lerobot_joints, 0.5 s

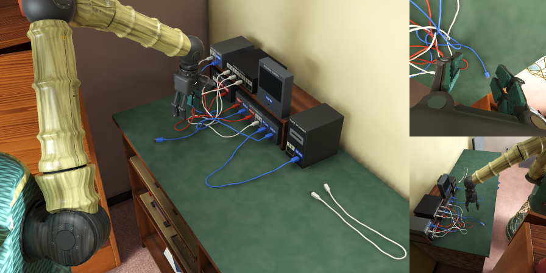R joints 147 -11 -33 107 42 -55 -111, 690 -382 963, 6 11 -99, -87 49 0, 66. Torso joints 496. Base. Camera -583 -614 1862, 78 11 -62, 11 -99 -3
{"j1.pos": 146.7, "j2.pos": -11.5, "j3.pos": -32.7, "j4.pos": 107.5, "j5.pos": 41.7, "j6.pos": -55.4, "j7.pos": -110.5, "grip.pos": 59, "t1.pos": 496.3, "forward.pos": 0.0, "left.pos": 0.0, "turn_left.pos": 0.0}

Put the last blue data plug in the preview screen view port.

{"j1.pos": 145.6, "j2.pos": -7.6, "j3.pos": -21.6, "j4.pos": 109.1, "j5.pos": 34.3, "j6.pos": -48.3, "j7.pos": -135.6, "grip.pos": 59, "t1.pos": 496.4, "forward.pos": 0.0, "left.pos": 0.0, "turn_left.pos": 0.0}
